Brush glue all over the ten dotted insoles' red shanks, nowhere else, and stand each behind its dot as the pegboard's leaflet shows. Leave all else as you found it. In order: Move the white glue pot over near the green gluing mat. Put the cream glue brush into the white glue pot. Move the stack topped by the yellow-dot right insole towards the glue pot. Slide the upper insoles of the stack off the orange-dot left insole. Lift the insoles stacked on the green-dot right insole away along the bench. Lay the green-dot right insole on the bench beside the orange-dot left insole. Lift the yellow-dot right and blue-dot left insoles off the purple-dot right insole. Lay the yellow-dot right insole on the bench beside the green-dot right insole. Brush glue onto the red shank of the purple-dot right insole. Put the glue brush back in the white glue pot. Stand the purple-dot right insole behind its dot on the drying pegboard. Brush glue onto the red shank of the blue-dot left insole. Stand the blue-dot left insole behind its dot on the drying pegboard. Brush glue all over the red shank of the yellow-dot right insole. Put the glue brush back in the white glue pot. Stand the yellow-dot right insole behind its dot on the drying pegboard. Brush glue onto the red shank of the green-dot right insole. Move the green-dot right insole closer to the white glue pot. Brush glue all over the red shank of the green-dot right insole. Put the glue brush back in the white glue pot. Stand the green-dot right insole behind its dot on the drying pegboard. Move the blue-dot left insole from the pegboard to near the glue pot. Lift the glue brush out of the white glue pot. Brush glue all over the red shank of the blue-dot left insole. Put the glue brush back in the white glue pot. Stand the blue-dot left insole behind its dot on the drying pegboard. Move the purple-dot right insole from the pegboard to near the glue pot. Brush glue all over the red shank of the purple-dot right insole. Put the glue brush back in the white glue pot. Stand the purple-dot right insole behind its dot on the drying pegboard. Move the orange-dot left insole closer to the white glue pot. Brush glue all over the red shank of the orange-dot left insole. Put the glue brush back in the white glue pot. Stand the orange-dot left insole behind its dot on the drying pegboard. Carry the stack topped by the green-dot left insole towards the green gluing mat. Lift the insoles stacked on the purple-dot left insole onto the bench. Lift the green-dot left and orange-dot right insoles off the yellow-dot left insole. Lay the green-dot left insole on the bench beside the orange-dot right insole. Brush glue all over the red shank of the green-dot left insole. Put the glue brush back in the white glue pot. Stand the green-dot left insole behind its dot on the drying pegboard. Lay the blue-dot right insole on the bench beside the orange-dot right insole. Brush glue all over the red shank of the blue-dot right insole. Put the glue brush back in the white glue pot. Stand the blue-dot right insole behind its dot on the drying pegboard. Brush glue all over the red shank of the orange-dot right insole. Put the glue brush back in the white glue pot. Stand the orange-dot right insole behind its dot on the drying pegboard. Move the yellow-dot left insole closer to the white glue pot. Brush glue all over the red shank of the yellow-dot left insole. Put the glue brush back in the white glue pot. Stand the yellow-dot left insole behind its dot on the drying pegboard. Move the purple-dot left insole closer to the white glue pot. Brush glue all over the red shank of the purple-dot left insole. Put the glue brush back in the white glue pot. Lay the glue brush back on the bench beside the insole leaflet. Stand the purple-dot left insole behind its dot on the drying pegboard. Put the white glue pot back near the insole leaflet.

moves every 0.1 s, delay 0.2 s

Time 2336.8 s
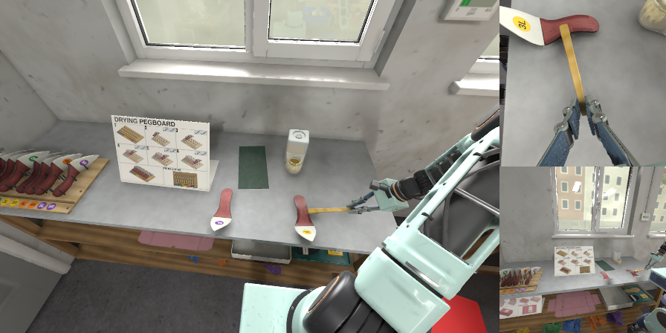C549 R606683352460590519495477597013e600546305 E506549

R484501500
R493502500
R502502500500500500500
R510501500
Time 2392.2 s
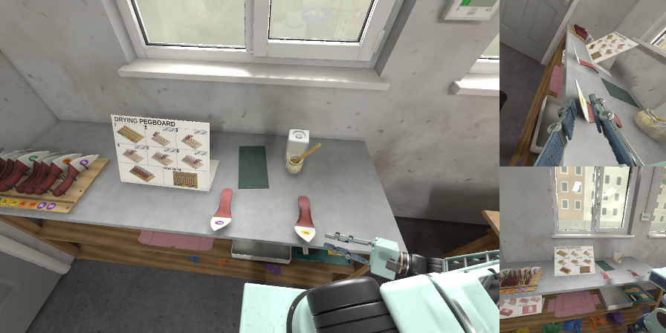C549 R574678316413528542506423564028e629572270 E506549

R501500500500500500500
hold
R499501501500500500497
R495504503500501500497
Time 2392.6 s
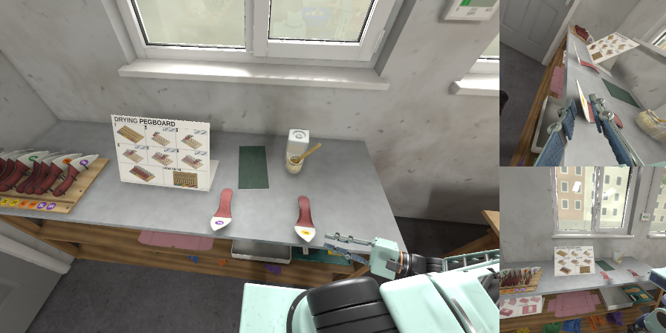C549 R574678316413528541506424564028e629571271 E506549

R490507505
R486510507
R483511508
R482510509500501500500
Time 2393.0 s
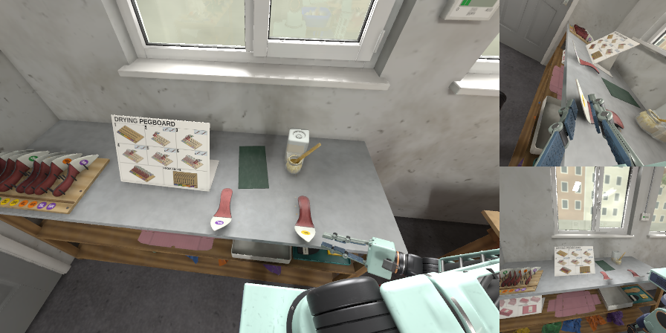C549 R572679317414528542506424564025e629573271 E506549

R482507509
R485505507
R490503505
R495501503
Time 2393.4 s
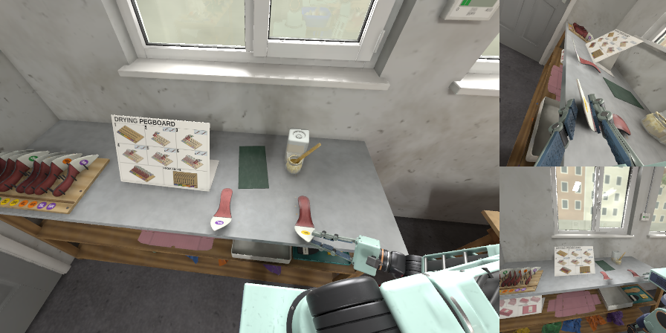C549 R565683321414528543507424564025e630578273 E506549

hold
hold
R500500500500500500475
hold
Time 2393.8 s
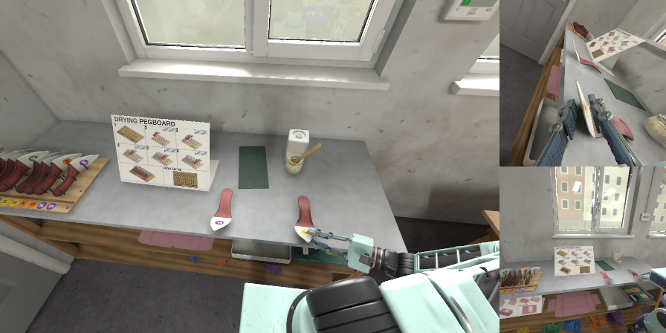C549 R561684322414528542507424564025e630579274 E506549

hold
hold
hold
hold
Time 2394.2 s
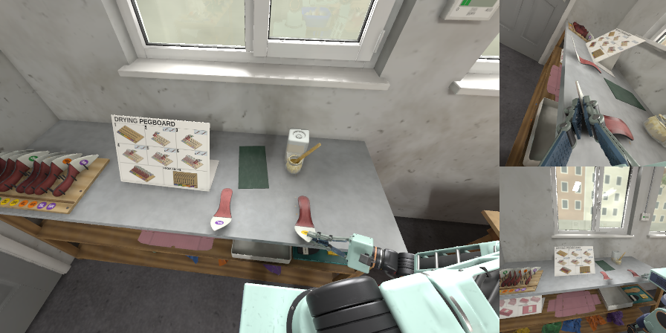C549 R561684322414528542507424564004e630579274 E506549

hold
hold
R500491500
R500479500
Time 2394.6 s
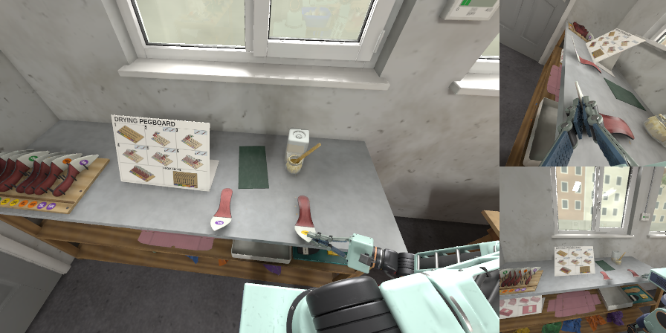C549 R561684322414528542507424564003e630579274 E506549

R500461500
R499447500
R499441500
R499442500
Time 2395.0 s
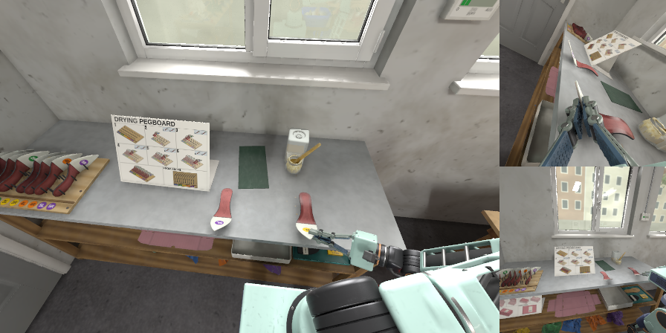C549 R561675322414528543507424564003e628569273 E506549

R499456500
R499471500
R500486500
R500496500
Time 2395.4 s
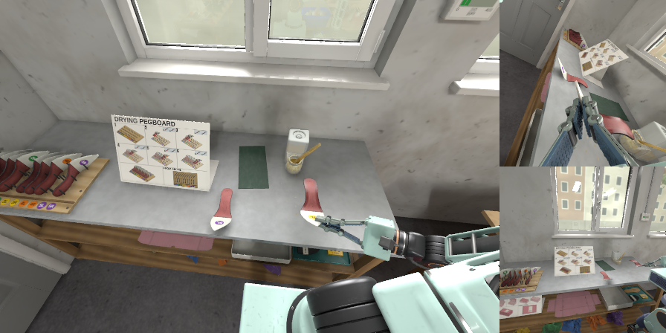C549 R561652322414529543506424565003e618546270 E506549

hold
hold
hold
B500501500
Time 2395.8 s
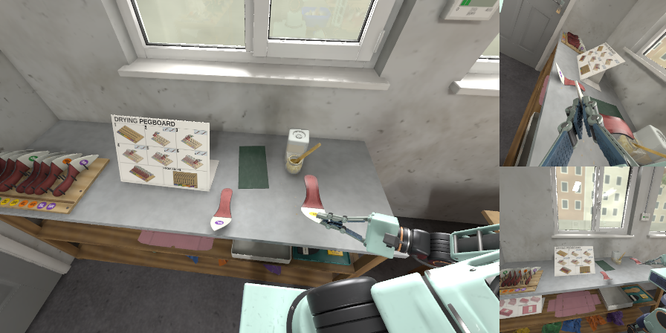C549 R561648322414528542507424564003e617544269 E506549

B500503500
B500505500
B500506500
B500508500
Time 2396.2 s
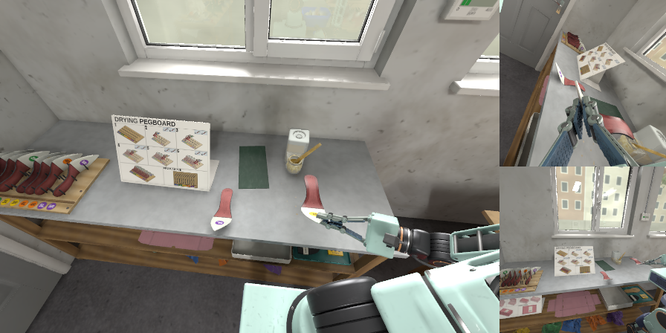C549 R561648322414528542507424564003e616544269 E506549

B500510500
B500512500
B500514500
B500515500
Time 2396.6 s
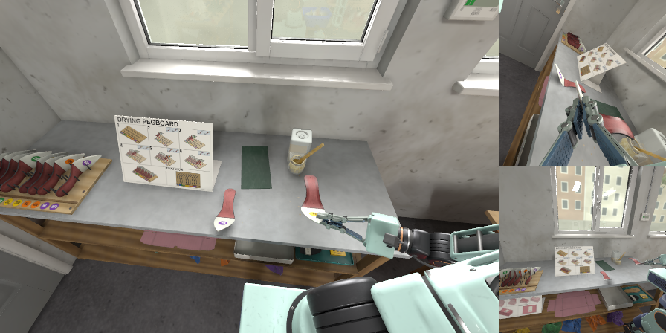C549 R561648322414528542507424564003e616544269 E506549

B500517500
B500518500
B500520500
B500522500
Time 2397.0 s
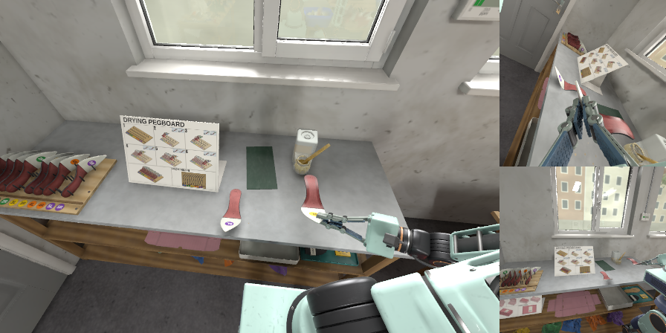C549 R561648322414528542507424564003e617544269 E506549

B500524499
B500525499
B499526500
B499528500
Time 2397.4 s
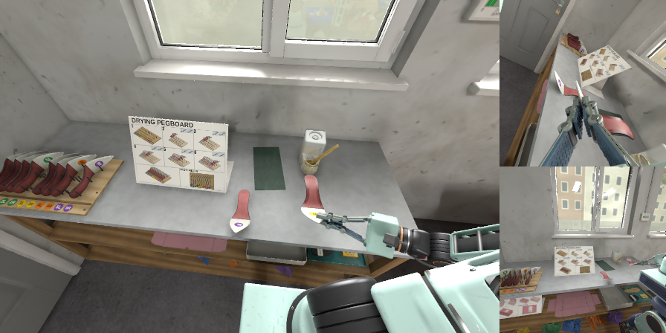C549 R561648322414528542507424564003e617544269 E506549

B500529500
B500531500
B500532500
B500532500
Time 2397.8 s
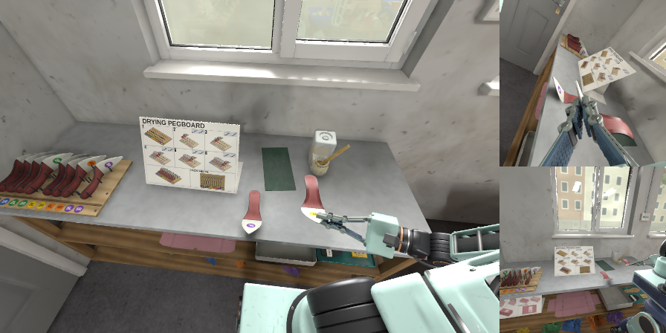C549 R561648322414528543507424564003e617544269 E506549

B500533500
B500535500
B500536499
B500537499
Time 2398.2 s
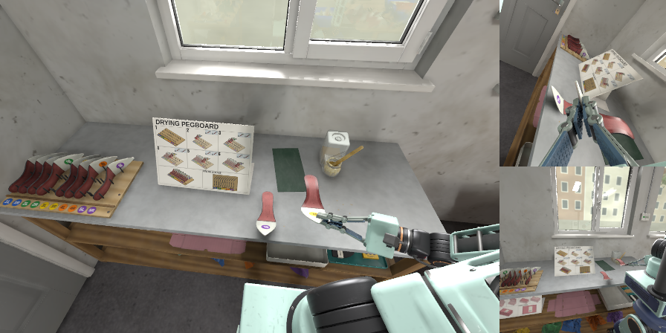C549 R561648322414528543507424564003e615544269 E506549

B500537500
B499538500
B499538500
B500539500
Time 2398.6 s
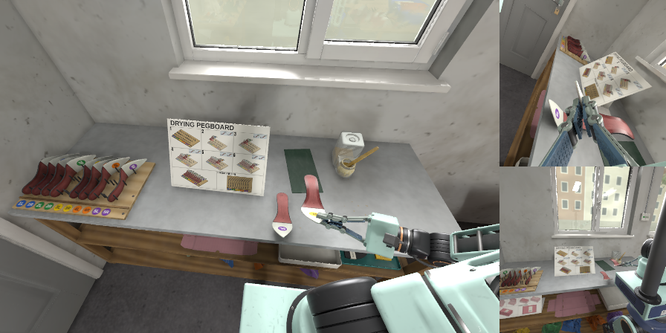C549 R561648322414528542507424564003e617544269 E506549

B500540500
B500540500
B500540500
B500540499
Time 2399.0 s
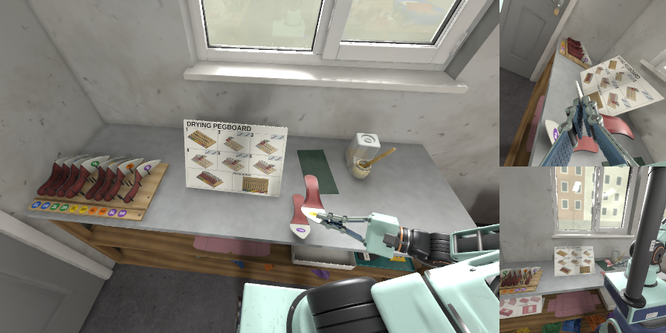C549 R561648322414528543507424564003e617544269 E506549

B500540499
B500540500
B500540500
B499540500
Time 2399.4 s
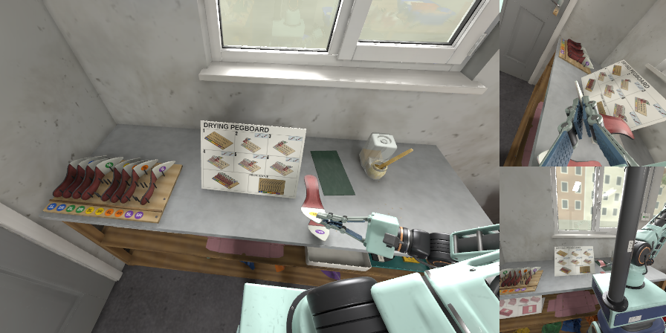C549 R561648322414528542507424564003e617544269 E506549

B499540500
B500540500
B500540499
B500539499
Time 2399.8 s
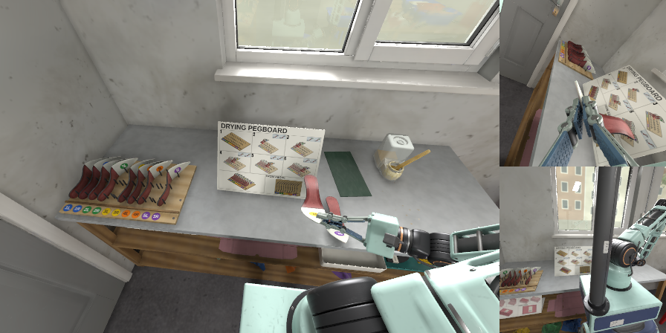C549 R561648322414528542507424564003e617544269 E506549

B500538500
B500537500
B500536500
B500536500
